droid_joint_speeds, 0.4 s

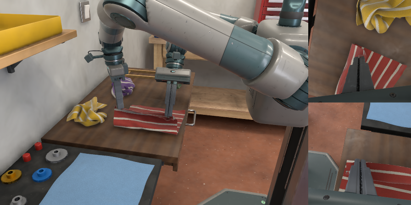R joints 104 28 -107 135 -103 42 23, 408 56 886, 1 57 -82, 100 0 1, 2. L joints 118 13 -125 93 123 -65 90, 597 47 895, -8 0 -100, 46 -89 -4, 2. Torso joints 594. Base. Camera 297 859 1333, 18 -88 -45, -98 -20 1

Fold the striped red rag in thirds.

[-0.14, 0.23, -0.06, 0.07, -0.22, -0.19, -0.08, 1.00, -0.06, -0.09, 0.00, -0.06, 0.00, 0.03, 0.70, 1.00, 0.001, 0.000, 0.000, 0.000]
